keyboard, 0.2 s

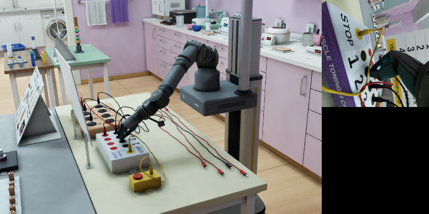R -179 616 1368, -45 85 26, -73 -18 -66, 0, tips 9 31 104, 14 48 106, 5 37 53. Base. Camera 1456, -1 34 94, 100 4 0

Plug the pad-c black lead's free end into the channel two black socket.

> f3
